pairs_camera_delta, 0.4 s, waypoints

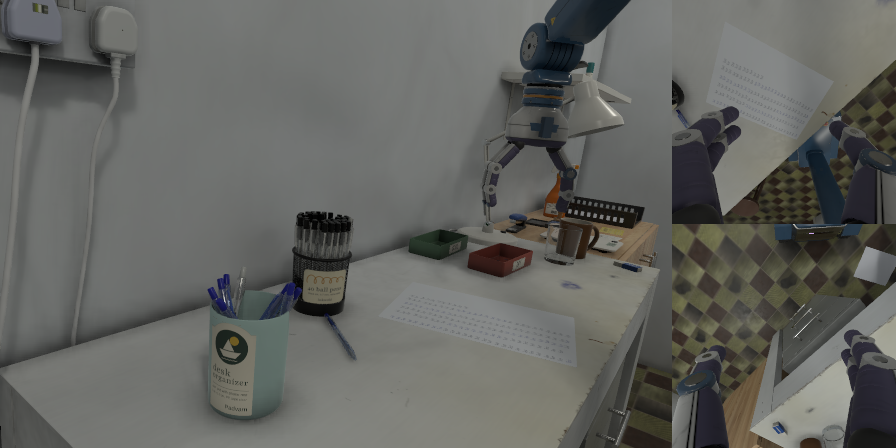R 759 72 891, -9 97 21, -99 -6 -13, 126, tips 0 -75 146, 12 74 147, -12 74 147. L 309 -40 808, -9 97 22, 100 9 0, 100, tips 0 60 146, 12 -57 147, -12 -57 147. Camera 1136, 9 -97 -22

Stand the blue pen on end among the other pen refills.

R: position x=+0 y=+0 z=+0 rotation rx=+0.1 ry=+0.0 rz=+0.0 | L: position x=-22 y=+3 z=-8 rotation rx=-1.8 ry=+17.5 rz=+4.2 grip=-27 thumb thumb_x=+0 thumb_y=-11 thumb_z=+0 index index_x=+0 index_y=+19 index_z=-8 middle middle_x=+0 middle_y=+19 middle_z=-8
